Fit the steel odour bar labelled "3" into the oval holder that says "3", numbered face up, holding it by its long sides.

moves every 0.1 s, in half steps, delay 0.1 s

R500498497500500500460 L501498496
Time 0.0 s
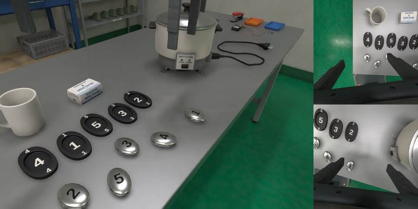C536 R521551389500600500547500588128e605495391 L446528311500600500547500589128e466476229

R494502485500500500460 L501498496
R484510466500500500460
R469518440500502500472
R455526419
R448530405500504500500
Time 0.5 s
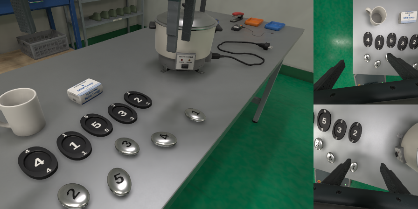C536 R516554381500600500547500588074e600495391 L446528311500600500547500589128e466476229

R446534399500504500500e426494489
R446536399e423494486
R446536399500504500500e420496483
R446538399e413502480
R445540400499504502500e413506477
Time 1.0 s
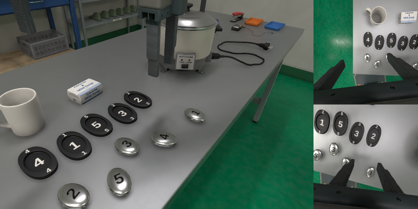C536 R504562360501600500550499587068e584494388 L446528311500600500547500589128e466476229

R447542401e412508474
R447546401499504502500
R448550403
R450558407500504500500
R457560420
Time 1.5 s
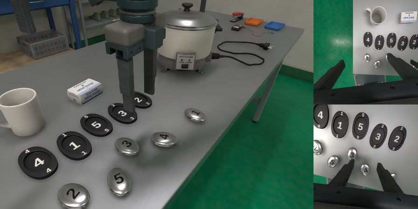C536 R492573340501600500552500585068e564496382 L446528311500600500547500589128e466475229

R469560438499504502500
R479552459
R491542477
R495526488502502501500e487510494
R499512494
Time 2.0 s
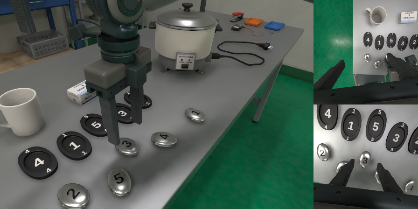C536 R487584331500600500554500584068e556502378 L446528311500600500547500589128e466475229

hold
hold
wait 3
R503496497
hold
hold
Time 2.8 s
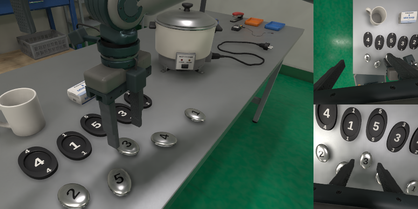C536 R487584331500600500554499584068e555501378 L446528311500600500547500589128e466476229

hold
R500510497
R500522497
R501534498
R500538500499500502500
R501536498
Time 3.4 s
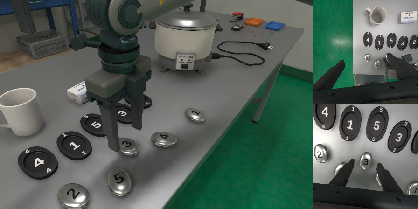C536 R487588331500600500554500584068e555504378 L446528311500600500547500589128e466476230

R501530498
R500520497
R500514497500500500500
hold
hold
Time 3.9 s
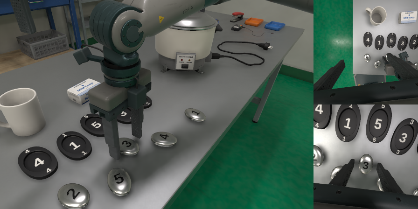C536 R487594331500600500554500584068e555508378 L446528311500600500547500589128e466476229

hold
hold
R501498498500500500460
R501498498500500500460
R501498498500500500460
R503498497500500500490
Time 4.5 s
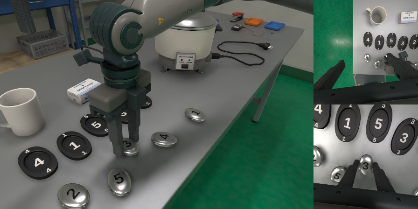C536 R487595331500600499554501584044e555508379 L446528311500600500547500589128e466476229

R501490498500500500490
R501476498500500500490
R498454506
R496436520500504500500
R489434548500508500500e516470506
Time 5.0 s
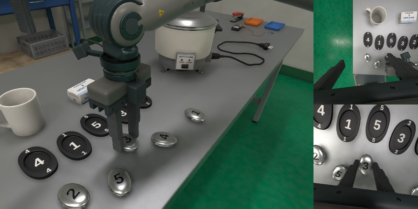C536 R486588332500600499555501584043e556505379 L446528311500600500547500589128e466476229

R484446583501512498500e527476512
R476468610501512498500e522490511
R474488626503514500500e520504511
R476506617502514501500e515514510
R481522596502514501500
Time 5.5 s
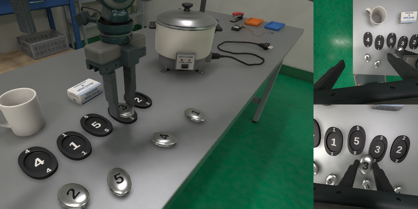C536 R482582355501600499562500578043e562502382 L446528311500600500547500589128e466475229

R488532565502512501500
R493536533503510500500
R498528512503508500500
R500514500
hold
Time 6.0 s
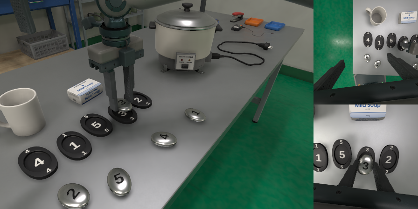C536 R480589363501600500568500574043e562506382 L446528311500600500547500589128e466475229

hold
hold
R500500497
R500502497
R500506497
R500508497
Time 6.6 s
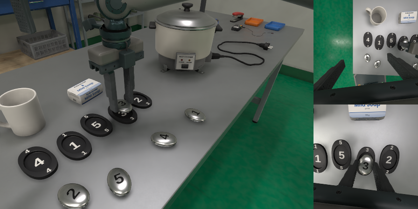C536 R480589363501600500568500573043e562507382 L446528311500600500547500589128e466475229

R501510496
R501510496500500503500
R503510497
R501510498
R501510498
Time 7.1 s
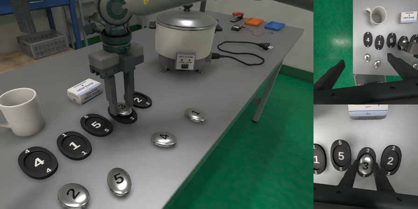C536 R480592363500600500568500573043e562508382 L446528311500600500547500589128e466475229

hold
hold
hold
R500498497500500500521
hold
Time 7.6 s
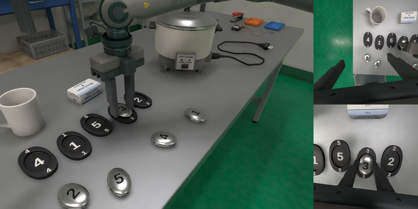C536 R480594363499600500568500573044e562509382 L446528311500600500547500589128e466475229

hold
R501498498
R501496498
R503482497
R503464497
R507436495
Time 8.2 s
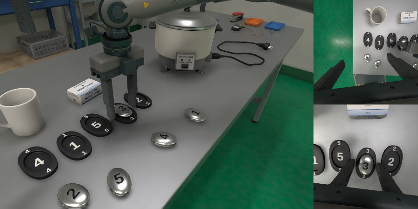C536 R480592363500600500568501573064e562508382 L446528311500600500547500589128e466475229

R512414492
R521402487e513452500
R528402485e517452501
R532418483e522456502
R530440483e514472501
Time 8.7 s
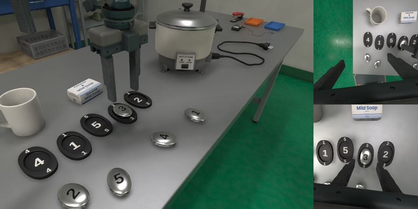C536 R484574361499600500568501573064e567498383 L446528311500600500547500589128e466475229

R521466487
hold
hold
hold
hold
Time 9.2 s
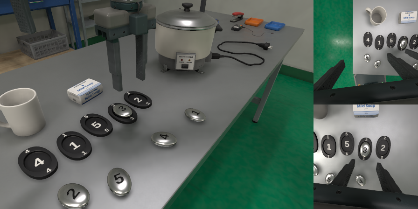C536 R487569360499600500568501573064e569496384 L446528311500600500547500589128e466475229

hold
hold
hold
hold
hold
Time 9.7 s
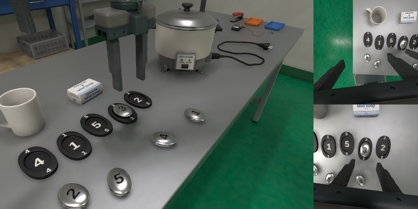C536 R487569360500600500568501573064e569496384 L446528311500600500547500589128e466475229

hold
hold
hold
hold
hold
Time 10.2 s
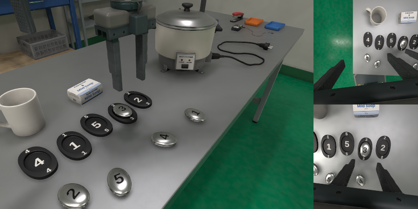C536 R487569360500600500568501573064e569496384 L446528311500600500547500589128e466475229

done
